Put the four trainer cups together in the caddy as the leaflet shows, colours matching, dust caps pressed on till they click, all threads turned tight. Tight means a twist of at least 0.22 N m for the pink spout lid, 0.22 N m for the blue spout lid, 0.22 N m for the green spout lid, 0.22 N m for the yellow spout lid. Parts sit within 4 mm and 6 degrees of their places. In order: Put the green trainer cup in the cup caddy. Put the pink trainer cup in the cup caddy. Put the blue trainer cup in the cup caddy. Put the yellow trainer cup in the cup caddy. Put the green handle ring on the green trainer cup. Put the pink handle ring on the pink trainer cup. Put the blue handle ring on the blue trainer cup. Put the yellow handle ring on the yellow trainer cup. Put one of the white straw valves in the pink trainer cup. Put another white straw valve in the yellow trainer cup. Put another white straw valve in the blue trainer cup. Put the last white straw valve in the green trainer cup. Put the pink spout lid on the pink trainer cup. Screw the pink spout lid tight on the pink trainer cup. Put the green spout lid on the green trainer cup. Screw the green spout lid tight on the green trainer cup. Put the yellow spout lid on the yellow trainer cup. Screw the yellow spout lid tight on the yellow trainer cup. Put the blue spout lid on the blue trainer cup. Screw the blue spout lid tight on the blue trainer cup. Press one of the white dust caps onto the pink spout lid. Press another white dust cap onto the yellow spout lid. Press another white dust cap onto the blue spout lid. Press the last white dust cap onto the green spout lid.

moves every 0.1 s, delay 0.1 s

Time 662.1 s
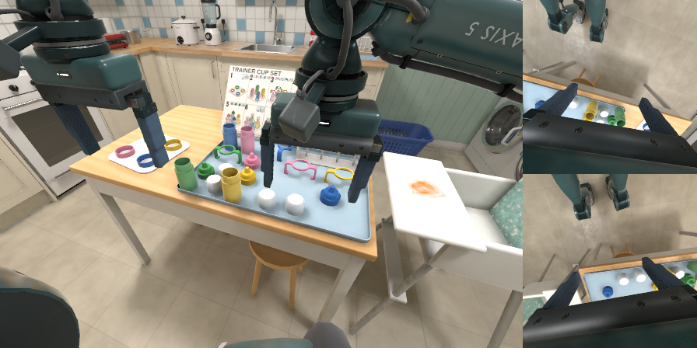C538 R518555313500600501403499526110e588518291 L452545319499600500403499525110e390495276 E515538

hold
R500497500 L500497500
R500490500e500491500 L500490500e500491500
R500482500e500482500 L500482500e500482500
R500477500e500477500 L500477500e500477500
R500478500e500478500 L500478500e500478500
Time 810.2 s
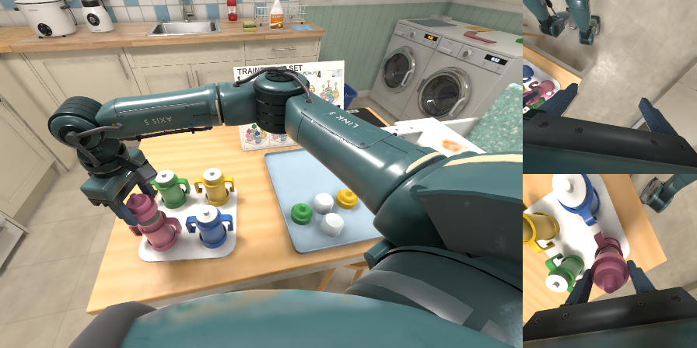C545 R435600324500600500487500401060e509544337 L394545236500600500415500447110e390516166 E468545

R502516500500495500500
R501512500
R500509500
R500508500
R500505500
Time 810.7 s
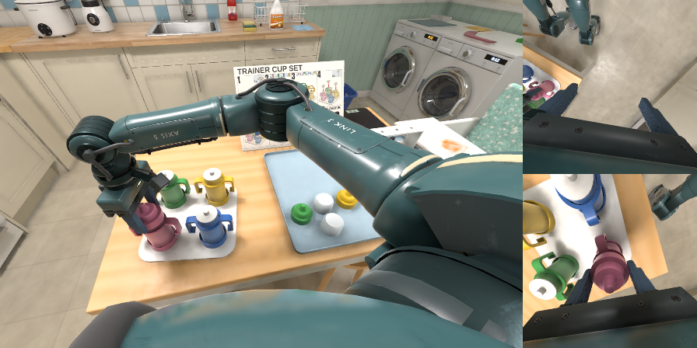C545 R435608324500600500497500400060e509548337 L394545236500600500415500447110e390516166 E468545

hold
hold
R500504500500517500500
R500504500500535500500
R500504500499548500500
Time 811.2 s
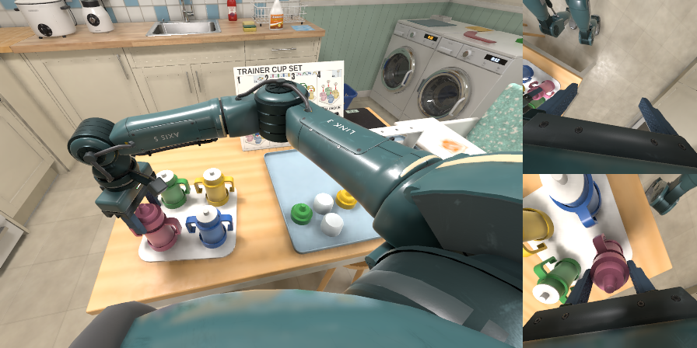C545 R435608324500600501473500404060e509548337 L394545236499600500415500447110e390516166 E468545

R500504500499555500500
R500504500500560500500
R500504500500560500500
R500504500500560500500
R500504500500560500500
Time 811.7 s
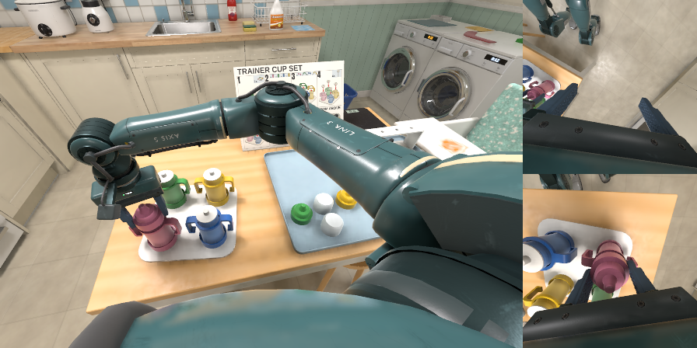C545 R435608324500600500407500464060e509549337 L394545236499600500415500447110e390516166 E468545

R500504500500560500500
R500504500500560500500
R500504500500561500500
R500504500500560500500
R500504500501560500500
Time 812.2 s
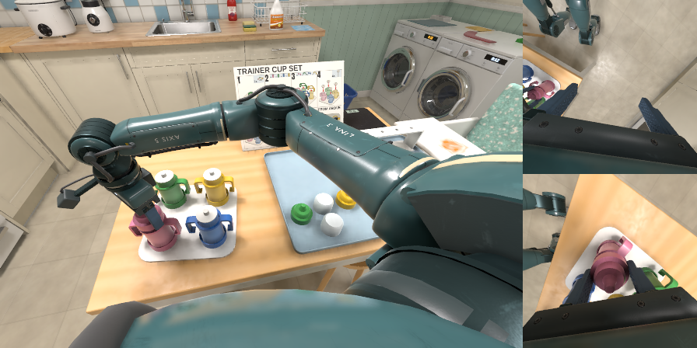C545 R435608324500600500426500567060e509550337 L394545236499600500415500447110e390516166 E468545

R500504500501559500500
R500504500501559500500
R500504500500559500500
R500504500500560500500
R500504500501560500500
